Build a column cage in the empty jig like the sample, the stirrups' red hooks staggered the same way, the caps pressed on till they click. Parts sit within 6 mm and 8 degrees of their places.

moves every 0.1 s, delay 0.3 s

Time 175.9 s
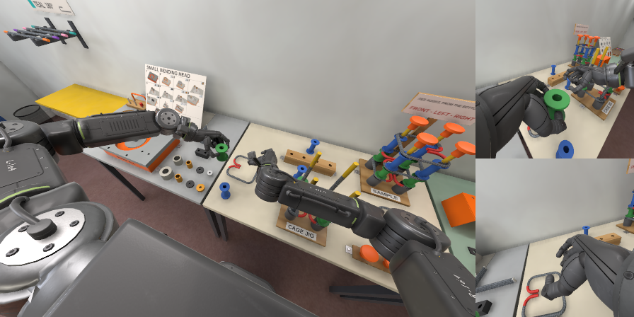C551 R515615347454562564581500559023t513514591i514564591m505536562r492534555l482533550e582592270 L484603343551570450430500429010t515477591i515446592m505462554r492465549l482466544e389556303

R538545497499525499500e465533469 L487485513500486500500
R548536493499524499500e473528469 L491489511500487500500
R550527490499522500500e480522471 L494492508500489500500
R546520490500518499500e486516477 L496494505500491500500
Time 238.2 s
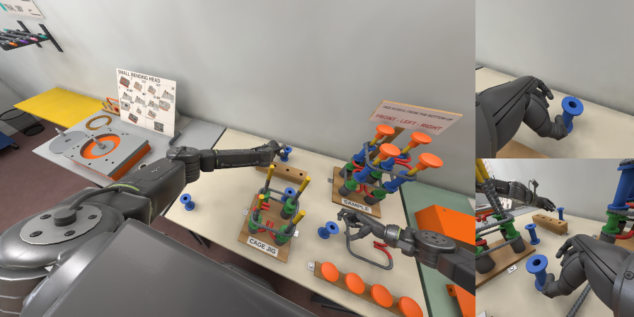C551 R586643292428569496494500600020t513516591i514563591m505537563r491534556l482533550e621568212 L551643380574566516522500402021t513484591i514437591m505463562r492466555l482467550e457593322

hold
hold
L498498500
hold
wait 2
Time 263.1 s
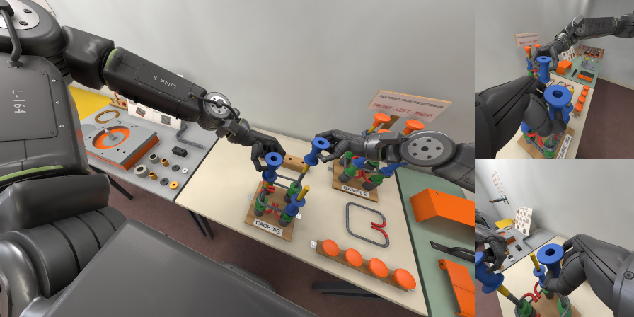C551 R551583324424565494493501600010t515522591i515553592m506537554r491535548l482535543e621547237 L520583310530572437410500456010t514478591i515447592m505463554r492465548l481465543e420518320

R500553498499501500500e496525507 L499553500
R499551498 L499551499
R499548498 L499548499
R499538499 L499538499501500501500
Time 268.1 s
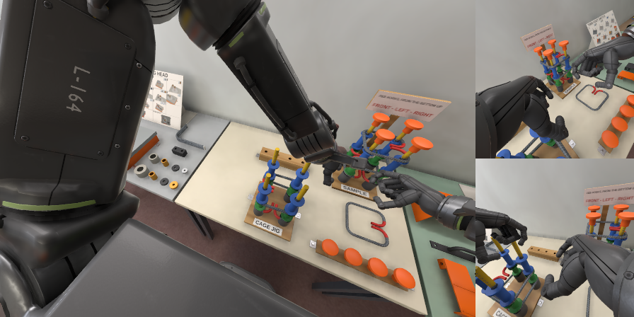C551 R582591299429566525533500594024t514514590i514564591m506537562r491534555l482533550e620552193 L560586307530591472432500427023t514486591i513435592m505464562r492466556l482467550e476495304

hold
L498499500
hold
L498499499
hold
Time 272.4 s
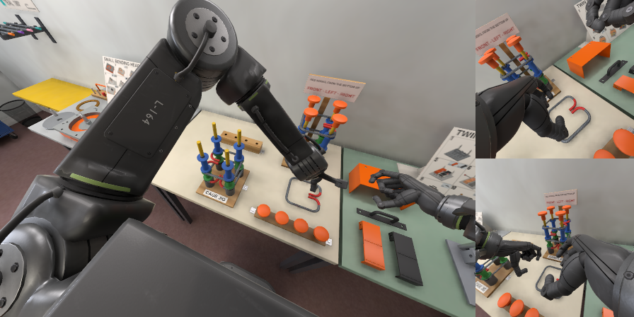C551 R581591299429566525533500594024t514514590i514564591m506537562r491534555l482533550e620552193 L562613318522596484443500418023t514486591i513435592m505464562r492466556l482467550e482521321

Re500500501 L519557517505491507500e518579499
L523557515505491507500e521580489
L525554512505492507500e522577480
L523545508504493506500e521565475
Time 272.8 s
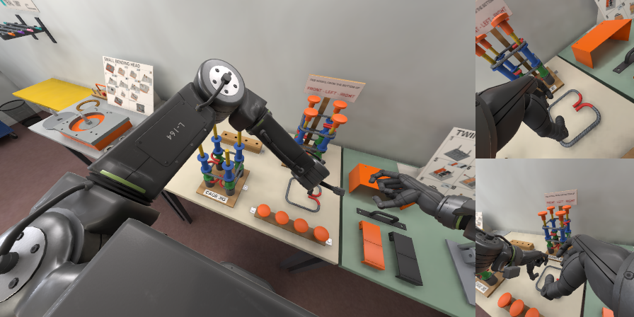C551 R582591299429566525533500594024t514514590i514564591m506537562r491534555l482533550e620552193 L566628323515598491450499413023t514486591i513435592m505464562r492466556l482467550e486540325

L518535505503495504500e517550476
L511520503502497502500e513531482
hold
hold
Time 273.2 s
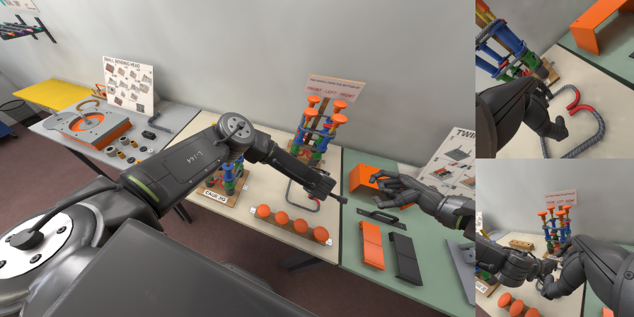C551 R581591299429566525533500594024t514514590i514564591m506537562r491534555l482533550e620552193 L574646327507600496458499409023t514486591i513435592m505464562r492466556l482467550e493565320

hold
L499499500
hold
L499504500
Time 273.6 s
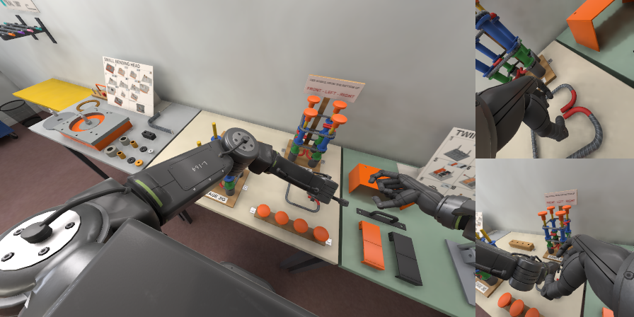C551 R581591299429566525533500594024t514514590i514564591m506537562r491534555l482533550e620552193 L576650328506600497460500408023t514486591i513435592m505464562r492466556l482467550e495573316

L499513500e500516494
L499520500501499500500e500525489
L499523500e499529487
L499521500e499526487
L499520499e500522487
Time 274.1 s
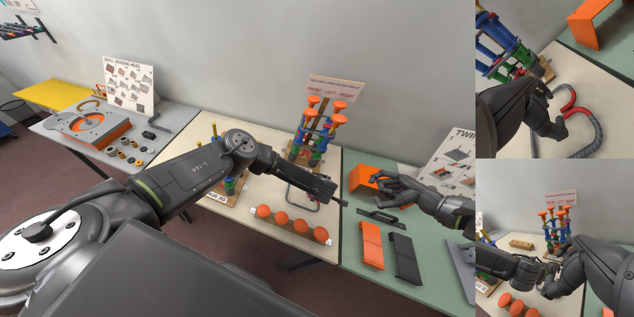C551 R581591299429566525533500594024t514514590i514564591m506537562r491534555l482533550e620552194 L576651328506600497460500409023t514486591i513435592m505464562r492466556l482467550e495574316

L498515499e500516490
L498509499
hold
Li500501500
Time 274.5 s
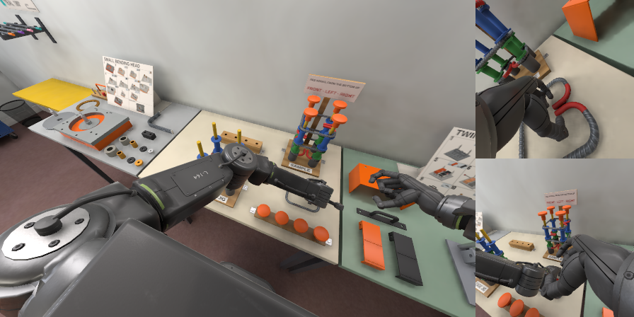C551 R581591299429566525533500594024t514514590i514564591m506537562r491534555l482533550e620552193 L576659329506600498460500408023t514486591i513435592m505464562r492466556l482467550e495583312

hold
Lt499500500
Lt500498501i500503501
Lt501492501i501508501
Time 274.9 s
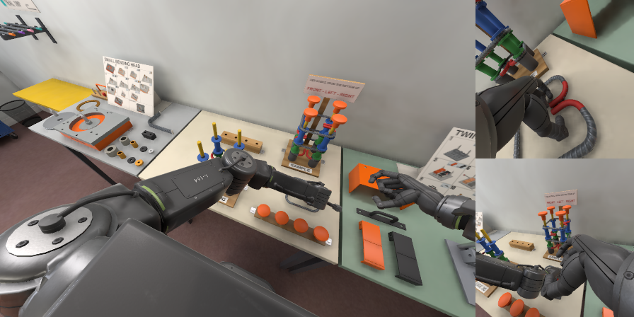C551 R581591299429566525533500594024t514514590i514564591m506537562r491534555l482533550e620552194 L576661329506600498460501408023t514486590i514435591m505464562r492466556l482467550e495585311

Lt501489501i501511501
Li502512500
Lt500493500i500505500
Lt499500500i500501500
Lt500494497i502511495m500500499r500500499l500500499
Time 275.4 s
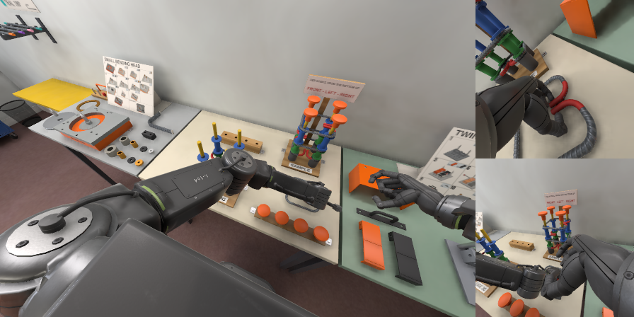C551 R582591299429566525533500594024t514514590i514564591m506537562r491534555l482533550e620552194 L576661329506600498460501408013t514479590i514443591m505464562r492466556l482467550e495585311

Lt502483491i505521487m500500497r500500497l500500498
Lt503475485i506526480
Lt503475486i506524482m500500497l500500498
L498500500t504472484i507527480m500500497r500500498l501500498
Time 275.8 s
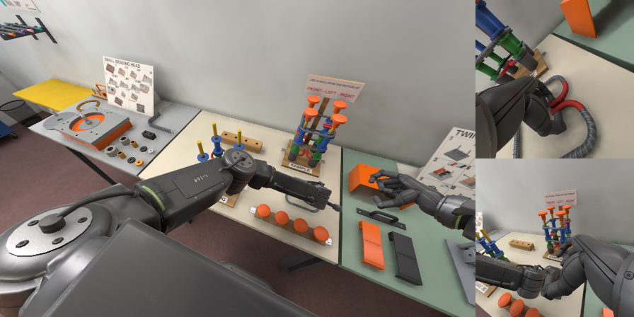C551 R582591299429566525533500594024t514514590i514564591m506537562r491534555l482533550e620552194 L576661329506600498460501408010t514478590i515446591m505464562r492466555l482467549e495585311

L498497500r500500498
L498491500m500500497r500500498l500500498e496501503
L498481501e492501506
L498469500i507528478m500500497r500500498l500500498e487501509
L494457501e483497514
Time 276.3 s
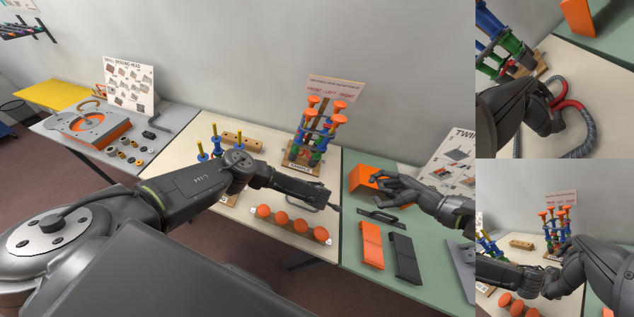C551 R581591299429566525533500594024t514514590i514564591m506537562r491534555l482533550e620552194 L576661329506600498460501408008t514476590i515446591m505464557r492467552l483467546e495585311

L489448501r500500498l500499499
L478442504m500499499r500499498l500499499
L469439506e469468532
L462438508500501501500e467453535
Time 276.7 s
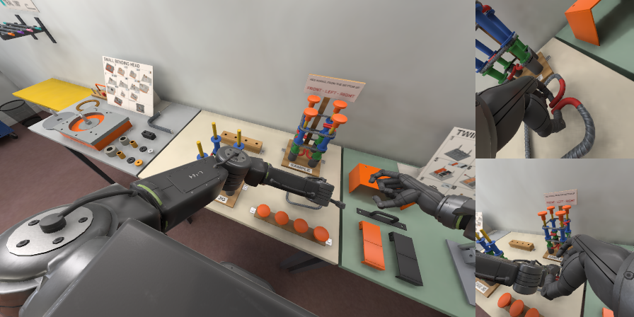C551 R581591299429566525533500594024t514514590i514564591m506537562r491534555l482533550e620552193 L575653328506600498460500408008t515475590i515446592m506464554r492467550l482467544e491585313

L459437508e469437534
L459437507500501502500m500499499r499499499l500499499e470425529
L459436507e471419522
L460435507500500503500e471417513
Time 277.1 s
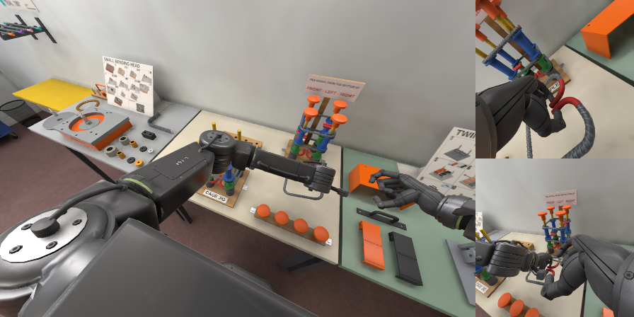C551 R581591299429566525533500594024t514514590i514564591m506537562r491534555l482533550e620552193 L567634330507600498460501408008t515475590i515446592m505463553r492466548l482466543e481577323

L461435507e472416504
L462435507500501503500e470417496
L461435507e467420489
L460435508500501503500e462434486
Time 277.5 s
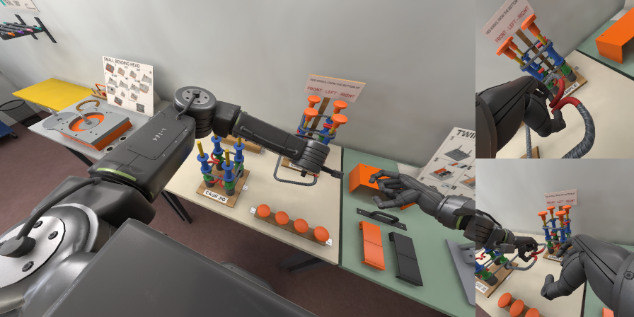C551 R581591299429566525533500594024t514514590i514564591m506537562r491534555l482533550e620552193 L555613333506600499459501409009t515475590i515446592m505462553r491465547l482465543e470552332

L459436508e457448485
L456439509500501503500e453455482
L453443510e450463481
L446451511500501503500e444474481
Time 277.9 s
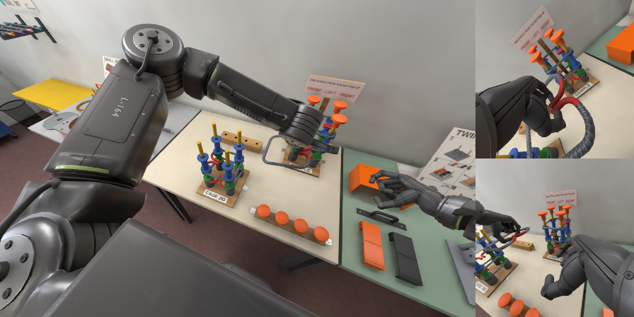C551 R581591299429566525533500594024t514514590i514564591m506537562r491534555l482533550e620552193 L542593336504600499458501409009t515475590i515446592m505462552r491465547l482465543e459526330

L439462511500501503500e438489483
L433479512500501503500e434504485
L429494513501501503500e432515485
L429508513e434524484
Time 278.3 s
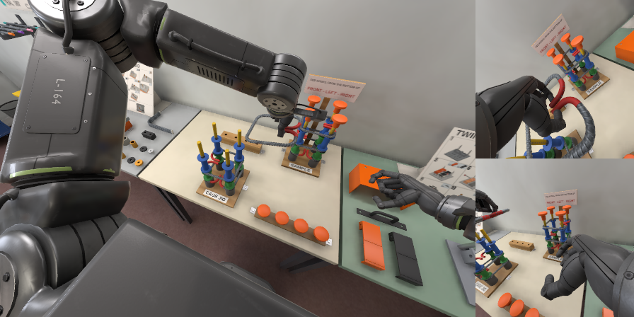C551 R582591299429566525533500594024t514514590i514564591m506537562r491534555l482533550e620552193 L528574339501600500457500410009t515475590i515446592m505462552r491465547l482465543e442513324

L433517511500501502500e438530482
L443519509500500502500e449530483
L456517506e462525485
L473511504
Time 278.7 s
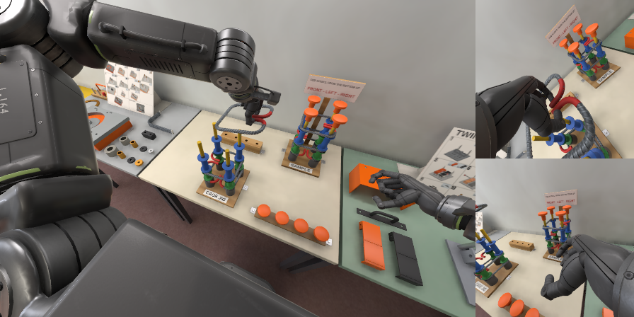C551 R582591299429566525533500594024t514514590i514564591m506537562r491534555l482533550e621552193 L506570344499600501456500410009t515475590i515446592m505462552r491465547l482465543e420517319

L487505501500500501500
hold
hold
hold
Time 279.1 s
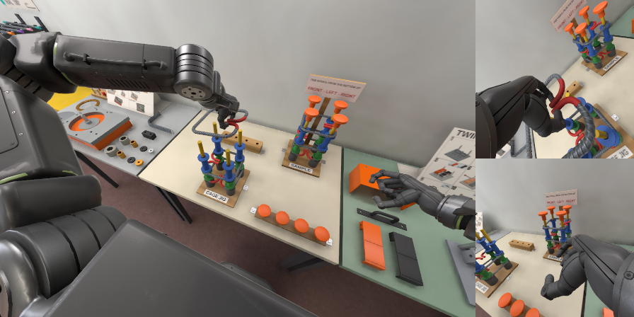C551 R582590299429566525533500594024t514514590i514564591m506537562r491534555l482533550e621552193 L490575346498600501456499410009t515475590i515446592m505462552r491465547l482465543e405525314

hold
hold
hold
L500498498
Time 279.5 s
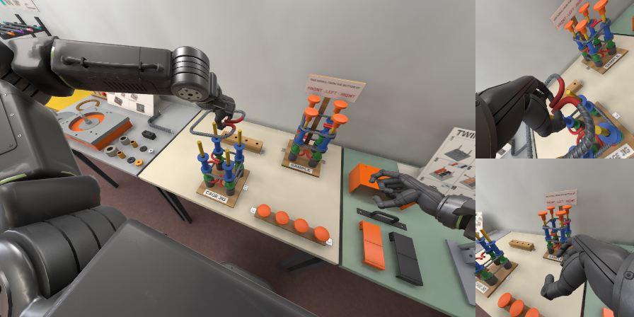C551 R582591299429566525533500594024t514514590i514564591m506537562r491534555l482533550e621552193 L489576347497600500455499410009t515475590i515446592m505462552r491465547l482465543e404526314

Li507529476r500499500
hold
hold
hold
L499508499501500500500
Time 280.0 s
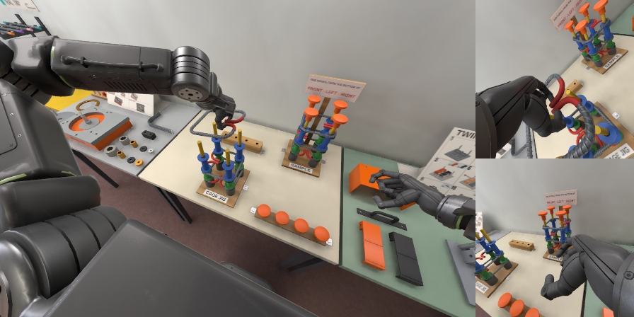C551 R582590299429566525533500594024t514514590i514564591m506537562r491534555l482533550e621552193 L489576346497600500455499410009t515475590i515446592m505462552r491465547l482465543e404526314

L500518499502500500500
L500525499503500500500
L500526499
L499525499
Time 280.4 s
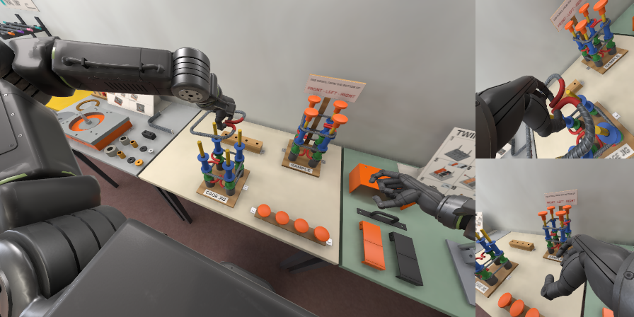C551 R582590299429566525533500594024t514514590i514564591m506537562r491534555l482533550e621552193 L489577347497600501456499410009t515475590i515446592m505462552r491464547l482465542e404526314

L499524498
L499524498
L499525498
L499530499499500498500
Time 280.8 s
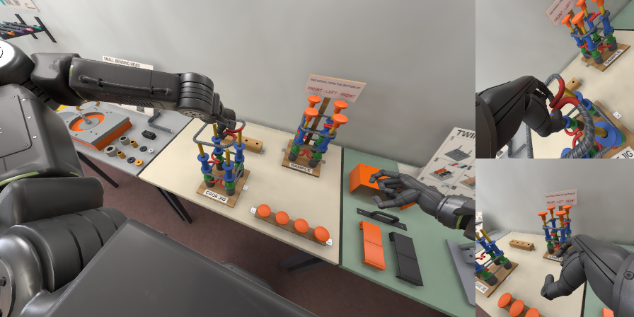C551 R582590299429566525533500594024t514514590i514564591m506537562r491534555l482533550e621552193 L489586347497600503456501410009t515475590i515446592m505462552r491464547l482465542e405529316

L499535499498500495500
L499535499498500494500
L499531499498500495500
L499525499e499519503
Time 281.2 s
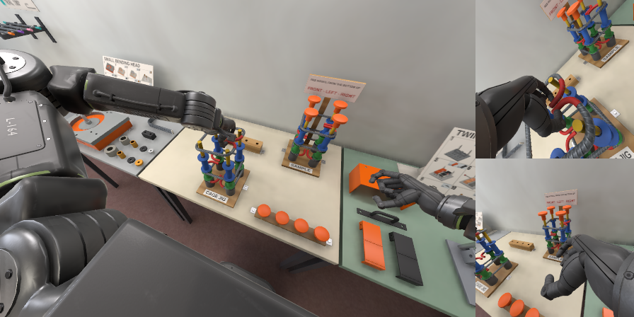C551 R582590299429566525533500594024t514514590i514564591m506537562r491534555l482533550e621552193 L489596347498600503455501410008t515475590i515446592m505462552r491464547l482465542e405533318

L499520499e500518503
L499512499e500514502
hold
hold
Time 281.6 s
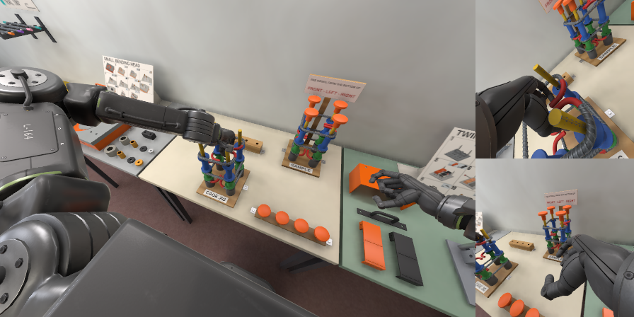C551 R582590299429566525533500594024t514514590i514564591m506537562r491534555l482533550e621552193 L489606347503600500456502410009t515475590i515446592m505462552r491464547l482465542e405540318

hold
hold
Rt499497500i499504500 L500500499t501480490i505523485
Rt499491504i499509504 Lt500494498i501508497
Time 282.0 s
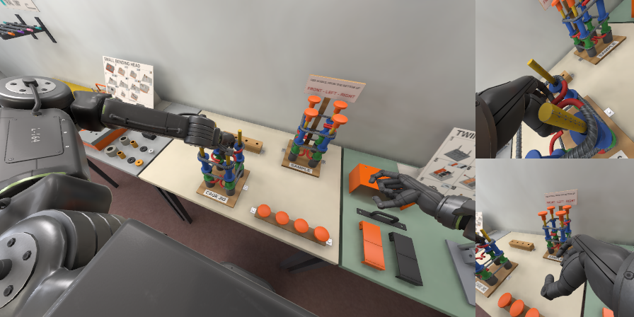C551 R582591299429566525533500594024t514514590i514564591m506537562r491534555l482533550e621552193 L489609347503600500456502410009t515475590i515446591m505462552r491464547l482465542e404543319

Rt499491505 Lt500501500i500500501
L499499499t500501499i500499500
Ri500502501 Lt500502499i500499499
Lt500502499i500499499
Lt499506500i499494499m500501502r500500501l500500501
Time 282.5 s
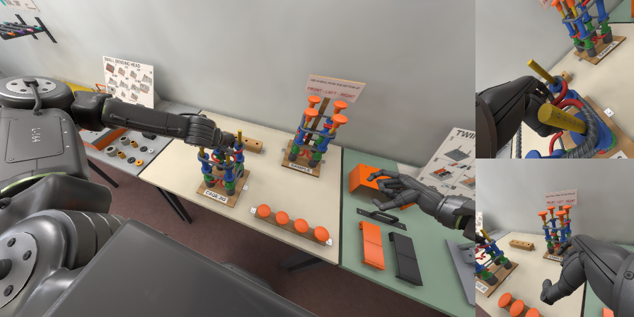C551 R582591299429566525533500594036t513506594i513573595m506537562r491534555l482533550e621552193 L489609347503600500456502410011t515477591i514444593m505462552r491464547l482465542e405543319

R499499499 Lt498508501i499492499m500501505l500501503
Lt498505501i499494500r500502505l500502505
Lt499502500i500498500m500500505r500501503l500501503
R499500499 L499496499m500500505r500502504
R498504498499500498500 L500484499i500501500r500501503l501501502
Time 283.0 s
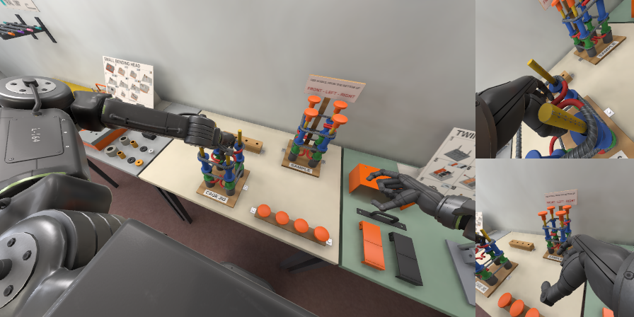C551 R582591299429566525533500594038t513505595i513574596m506537562r491534555l482533550e621552193 L489609347503600500456502410019t514483590i514439591m505463554r491464548l482465543e404543319

R497510497499499496500 L500469499t500499500m500501503
R495516495498499493500 L500456499l501501502
R495521494498499492500 L501451498m500500501r500500502
R494525493497499490500 L506451496l500500501
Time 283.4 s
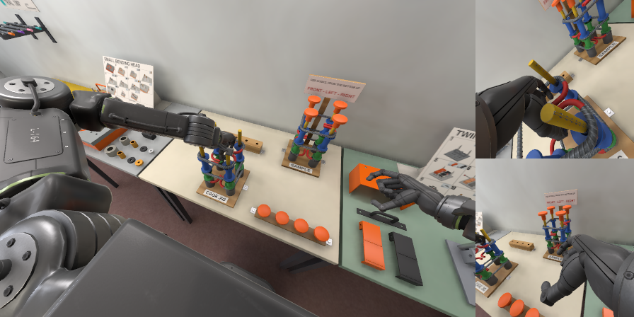C551 R582591299429566525533500594038t513505595i513574596m506537562r491534555l482533550e621552193 L489608347503600500456502410022t513485591i514437591m505463561r492467553l482467547e404543319

R495528492497498489500 L515457492e511478504
R495531491496498488500 L528469485499501499500e524476512
R496533491496498488500 L540484477499502499500l500500501e536476519
R496534490496498488500 L547502468499503498500e546484524
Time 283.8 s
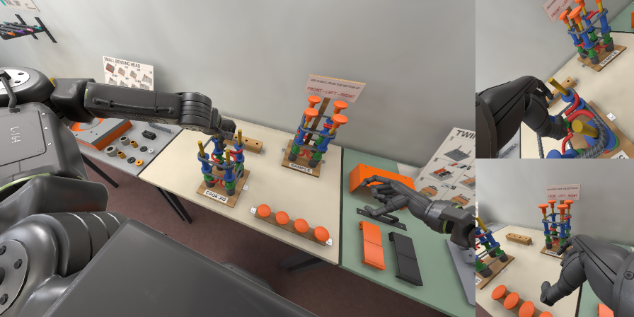C551 R580598298435573522532500595038t513505595i513574596m506537562r491534555l482533550e621553195 L490593347504600500456502410021t513484591i514437591m505463562r492467555l482468549e403538317

R496534490497498489500 L548518461499503498500e553491526
R496534490497498489500 L545532458e557501527
R495534490497498489500 L541541457499502498500e559510526
R494534490496498488500 L537547458498502498500e562512522
